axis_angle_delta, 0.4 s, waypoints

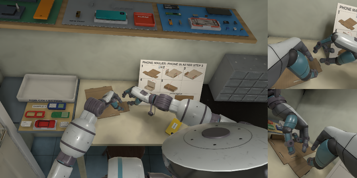R 714 143 75, 24 51 -83, 57 62 55, 15, tips 22 33 153, 23 84 155, 9 54 93. L 673 183 69, 9 -64 -76, -98 -18 3, 20, tips 21 -30 153, 23 -86 155, 9 -54 92. Base. Camera -101 236 1122, 65 -10 -75, -2 -99 11

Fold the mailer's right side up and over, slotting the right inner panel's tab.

right position: 1.0 -2.5 -1.3; rotation: -0.31 -0.69 0.65 10.9; gripper: 0.6; thumb: 0.0 0.8 -0.1; index: 0.1 -0.8 -0.1; middle: 0.0 0.0 -0.1
left position: 0.1 -2.4 -2.0; rotation: -0.49 0.72 0.49 11.5; gripper: 2.0; thumb: 0.0 0.0 0.0; index: -0.1 0.0 0.0; middle: 0.0 0.0 -0.1
